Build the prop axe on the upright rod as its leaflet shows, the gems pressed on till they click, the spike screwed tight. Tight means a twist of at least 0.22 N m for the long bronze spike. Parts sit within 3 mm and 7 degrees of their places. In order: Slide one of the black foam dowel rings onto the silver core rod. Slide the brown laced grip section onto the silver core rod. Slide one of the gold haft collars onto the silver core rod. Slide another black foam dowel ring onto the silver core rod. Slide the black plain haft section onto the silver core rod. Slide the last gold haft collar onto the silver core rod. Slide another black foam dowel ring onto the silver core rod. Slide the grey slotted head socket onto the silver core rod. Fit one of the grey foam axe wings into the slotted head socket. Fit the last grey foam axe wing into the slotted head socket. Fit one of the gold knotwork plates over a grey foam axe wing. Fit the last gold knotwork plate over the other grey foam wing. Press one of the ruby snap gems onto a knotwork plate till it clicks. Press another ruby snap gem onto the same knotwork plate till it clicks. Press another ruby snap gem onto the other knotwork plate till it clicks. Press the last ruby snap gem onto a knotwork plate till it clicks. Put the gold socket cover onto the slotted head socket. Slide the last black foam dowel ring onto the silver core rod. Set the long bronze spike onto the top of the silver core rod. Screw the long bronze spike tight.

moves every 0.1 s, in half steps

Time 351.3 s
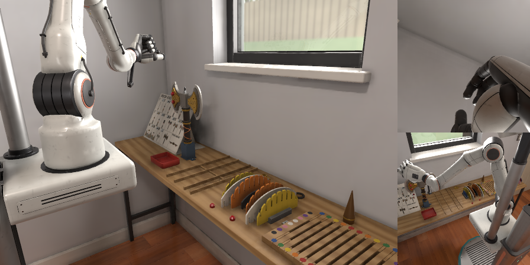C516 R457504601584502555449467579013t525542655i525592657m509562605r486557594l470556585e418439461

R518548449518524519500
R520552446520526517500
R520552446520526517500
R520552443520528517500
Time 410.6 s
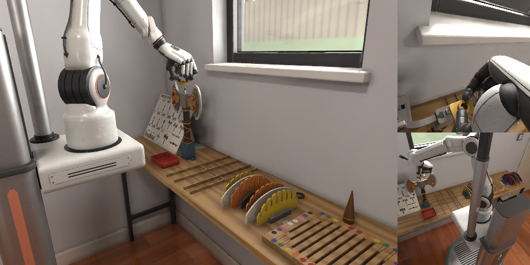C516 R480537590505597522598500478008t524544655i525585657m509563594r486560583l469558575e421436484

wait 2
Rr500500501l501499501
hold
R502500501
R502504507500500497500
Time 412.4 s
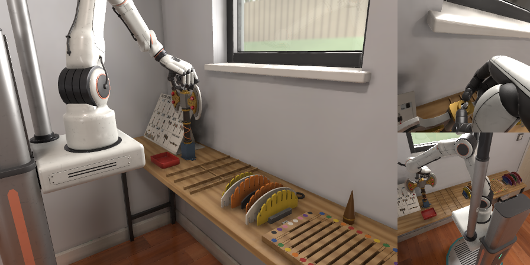C516 R481549595509597521597496478009t524544655i525585657m509563594r486559584l470557576e423440495

R500500497
Rt500504499
hold
Rt500502499i500498499
Rt501500500i500499500
Rt500499500i500501500
Rt500498500i500502500
Rt500497500i500503500
Rt500497500i500503500
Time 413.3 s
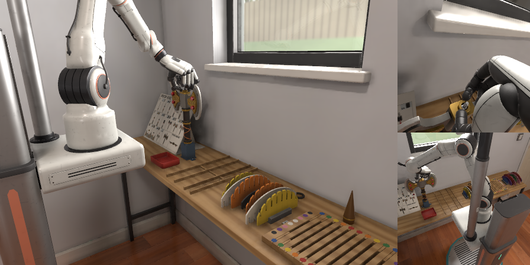C516 R481549595509597521597496478012t524542655i525587657m509563594r486559584l470557576e423440495

Rt500496500i499507500m500499504r500500503l500499502
Rt500498500m500499507r500497505l501498504
Rm499499508r500497505l501498504
Rt500501500m499500506r500498504l501499503
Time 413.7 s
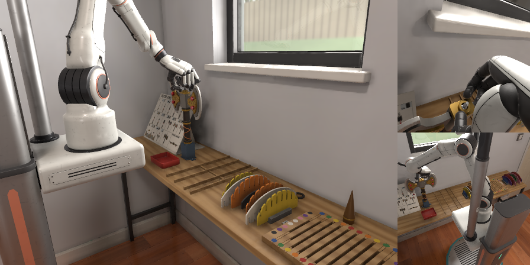C516 R481549595509597521597496478017t524539655i524593657m509562600r486557588l470555580e423440495

R500492497i500500499r500500503l500500503
R500484497m500500502r500500503
R500468497r500501502l500500502
R500452497r500501502
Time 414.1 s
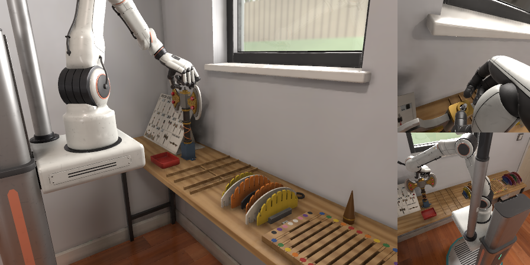C516 R481546595509597521597496478017t524540655i524594656m509562605r486557593l470555583e423439494

R500450497
R500464497l501501501
R501480498
R501490498
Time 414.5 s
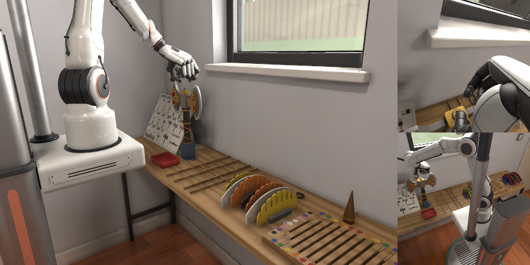C516 R481538595509597521597496478017t524540655i524594656m509562605r486557594l470556585e422438491

hold
hold
R502494489497498497500t499497500i499503500
R504490477495498493500t499492500i499507500
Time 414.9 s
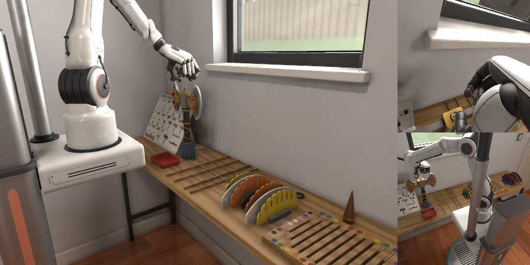C516 R482537594510598519597494478019t524538655i524596656m509562605r486557594l470556585e422438490

R509484463492496488500t499493500
R515482447488492484500
R520484432483488480500
R525492426480486477500
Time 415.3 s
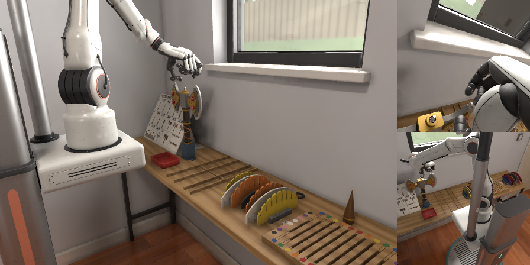C516 R486534581522597511597480487027t523532655i523601656m509562605r486557594l470556585e420435483

R532506427477484477500
R537524431477482480500
R540542439478478483500
R546554445479476484500
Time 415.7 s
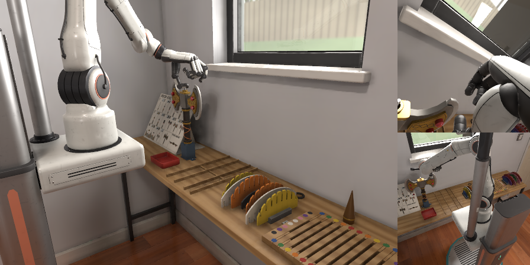C516 R495540567535594499594466507028t523532655i523601656m509562605r486557594l470556585e420434477

R551562449479474487500
R554568451482470490500
R554568454485468492500
R552568456486468495500
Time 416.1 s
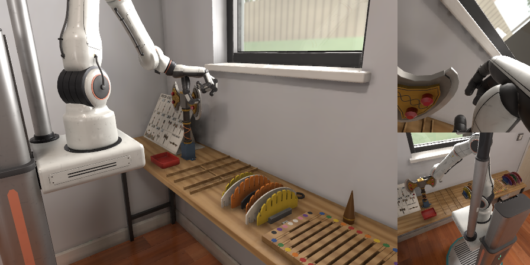C516 R507555556541591494587463534028t523532655i523601656m509562605r486558594l470556585e423434477

R550564459487470497500
R550560461490472496500
R549552463490472496500
R547550462490472496500
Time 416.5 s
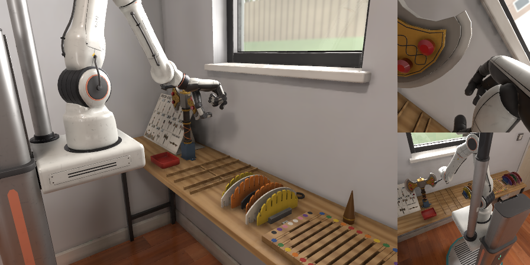C516 R518568548544590494576467556028t523532655i523601656m509562605r486558594l470556585e430436480

R547550462491472498500
R546548463493472499500
R547544464493472499500
R549544463493472499500
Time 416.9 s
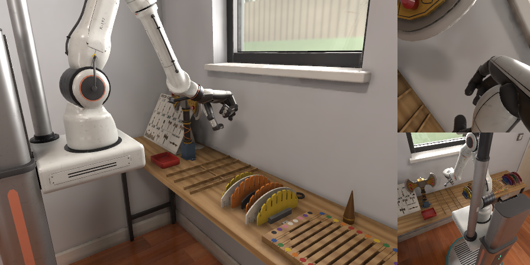C516 R528578541546589497561471574028t523532655i523601656m509562605r486558594l470556585e441439482

R550544461493472499500
R553546458493470499500
R555546458491468498500
R557546454491466498500
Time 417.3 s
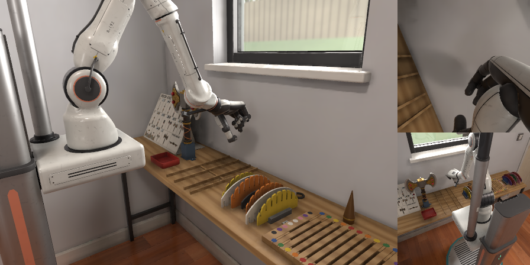C516 R540589532547588501541477588028t523532655i523601656m509562605r486558594l470556585e456444480

R558546452493466499500
R559546451493466499500
R559544451491466498500
R559542451491466498500
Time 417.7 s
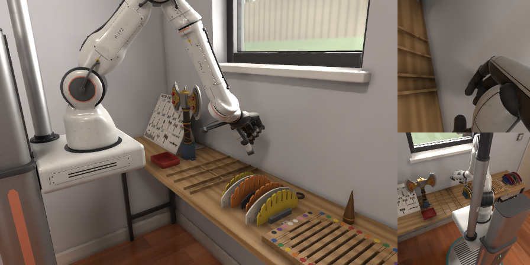C516 R553599522547588508515483597028t523532655i523601656m509562605r486558594l470556585e472454474

R559540451491466498500
R556538451493466499500
R556536451494466498500
R558536450493464496500
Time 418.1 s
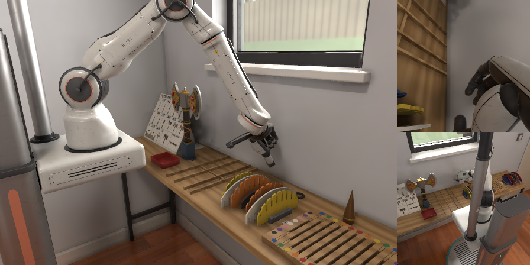C516 R565608512546588516488488599028t523532655i523601656m509562605r486558594l470556585e485466466

R558536449493464496500
R558536450493466496500
R558534449494466495500
R558532449494466495500
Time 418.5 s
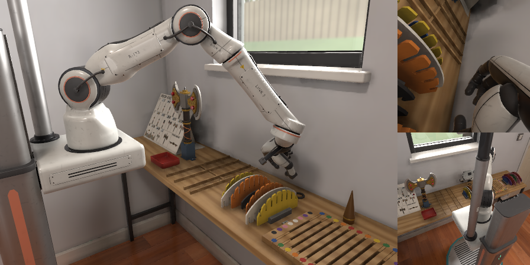C516 R578616501543587524461494592028t523532655i523601656m509562605r486557594l470556585e496482459

R558532449494466495500
R554530454494470495500
R544524462494474495500
R534516471495482496500
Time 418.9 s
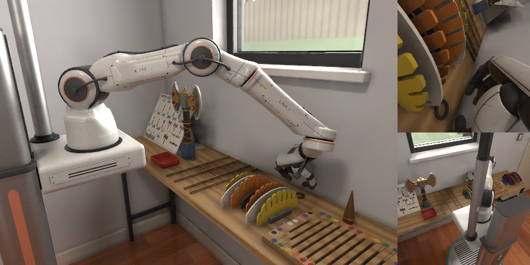C516 R589623491539587531440498580028t523532655i523601656m509562605r486557594l470556585e503503454

R523510483497488497500
R512504492498494496500
hold
hold
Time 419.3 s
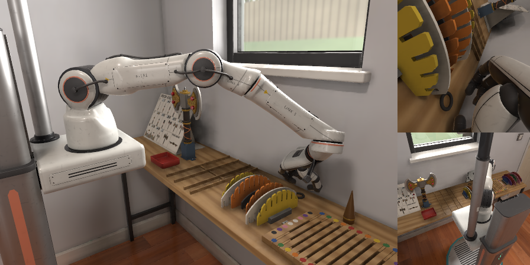C516 R591624490539587532437500578028t523532655i523601656m509562605r486557594l470556585e504510453

hold
hold
hold
hold
R496498502
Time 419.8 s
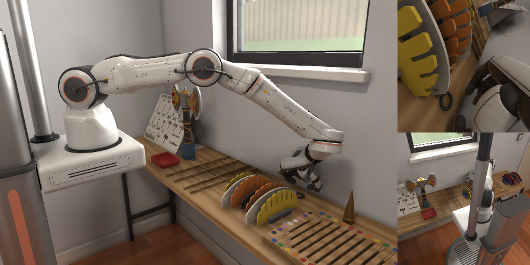C516 R591624490539587531437500578028t523532655i523601656m509562605r486557594l470556585e504510453

hold
hold
R499496502
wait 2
R497504500
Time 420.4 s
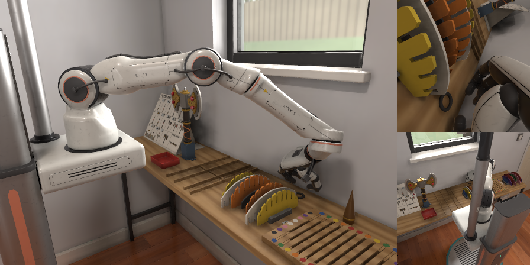C516 R591624490539587531437500578028t523532655i523601656m509562605r486557594l470556585e504509453

R494510500
R492522501
R490532499
R493534499
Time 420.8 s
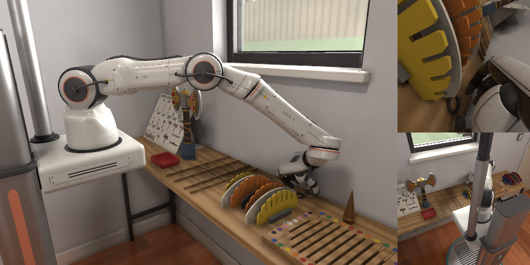C516 R590629490539587531437500578028t523532655i523601656m509562605r486557594l470556585e504512453

R497526500
R497520500
R497514500
R497506500
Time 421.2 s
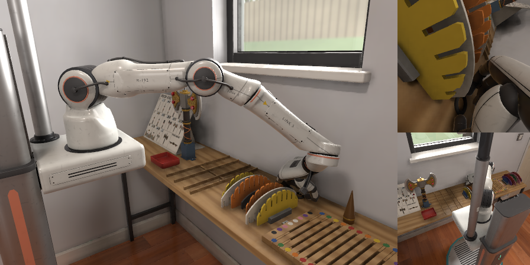C516 R590634490539586532437500578028t523532654i523601656m509562605r486557594l470556585e504516453

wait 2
R496502499i500500501
hold
R497500497
Rt501505501i500498501
Rt501507500i500495500
Rt501506500
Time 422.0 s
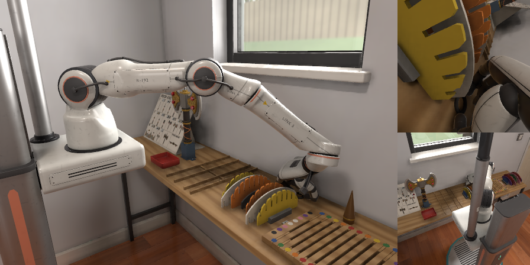C516 R590633490539587532437500578023t523536655i523599656m509562605r486557594l470556585e504516453

R497502500i501495500
Ri501495500
Rt500501500
Rt501502500i500500501
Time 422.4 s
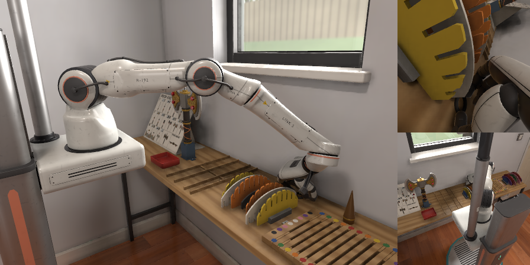C516 R590633490539587531437500578017t524540655i524595656m509562605r486557594l470556585e504516453

Rt500499500i500499500r500500499l500500499
Rt500501499i500497499m500500497r500500497l500500497
Rm500500495r500500496l500500496
Rt501502499i501496499r500500496l501500496
Rm500500495r500500496l501501496
Rr500501496l500501497
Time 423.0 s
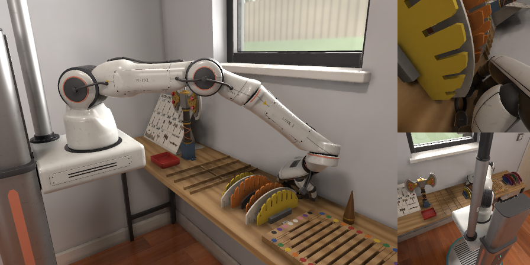C516 R590634490539587531437500578017t524539654i524594656m509562599r486557589l470556579e504516453

R497494500t500503499i500496499m500500496r500501497l500501498
R496486499t500504499m500501496r500501497l500501498
R498472499i501495499m500500496r499501496l500501497
R498462499t500503499i500497499m500501497l500501497
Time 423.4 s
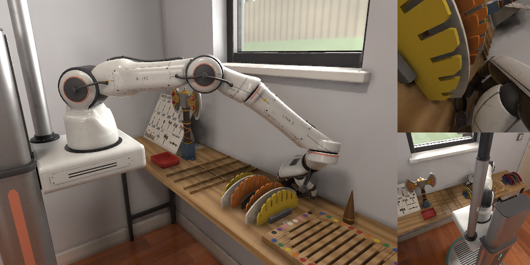C516 R589631490539587531437500578018t524539654i524594656m509562594r486559584l469558576e504513453

R497466500t500502500i500498500m500501499r499501498l500500499
R497478500t501502499m500500501r500501500l501500501
R499490502t501503499i500497499r500500501
Rm500500502
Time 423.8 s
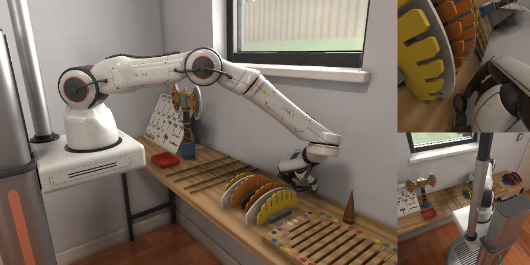C516 R590626490539587531437500578017t524539654i524594657m509562594r486559583l470558575e504509453

hold
hold
R490490505
R484482512
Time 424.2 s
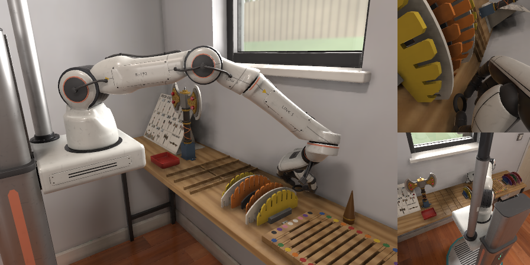C516 R588625491539587531437500578018t524539654i524594656m509563595r486559584l470558576e503508453

R475466523500498500500
R462452534
R450438544500498503500
R442430551
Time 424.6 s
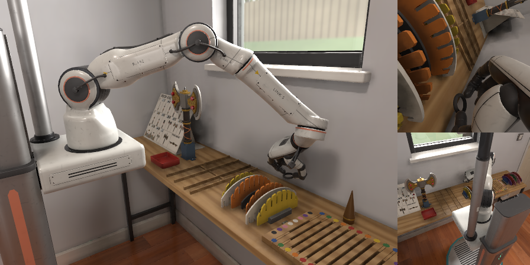C516 R582616497539587532437500577018t524539654i524594656m509563595r486559584l470558576e500493457

R440424553502496501500m500500499
R438422555t501504499i501496498m500500498r500501499
R437422557500496503500t500505499i501495498m500500497r500501498l500500498
R438422555502494504500m500501497r500501497l500501498
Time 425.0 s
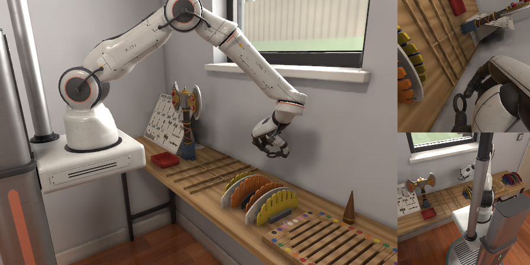C516 R567597511538587532435500576018t524539655i524593656m509563592r486560582l469558575e491473463

R441424555502494504500t500506498i501494498m500501497r500501497l500501498
R441424555502494504500
R441422558503494503500t501506498r500501498l500500499
R441424558502494501500m500500499
